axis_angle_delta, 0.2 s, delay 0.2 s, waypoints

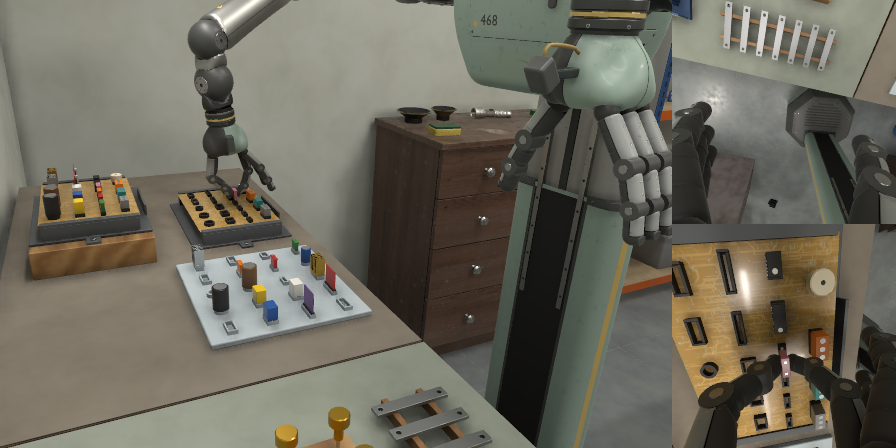R 410 -471 55, -14 1 -99, -98 15 14, 0, tips 0 -8 144, 23 77 145, 0 8 146, -23 78 145. L 398 311 273, 0 1 -100, 0 -100 -1, 126, tips 0 76 145, 23 -74 147, 0 -74 147, -23 -74 147. Base. Camera 860 598 433, -52 -77 -37, -84 55 3

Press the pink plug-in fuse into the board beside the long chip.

right position: 0.0 0.0 -0.8; rotation: 0.16 0.98 0.15 1.6; thumb: 0.0 2.4 -1.4; index: 0.0 0.1 0.0; middle: 0.0 -4.1 -3.1; ring: 0.0 0.1 0.0
left position: 0.1 0.1 -0.1; rotation: -0.97 -0.23 0.09 0.5
base: 0.0 0.0 0.0
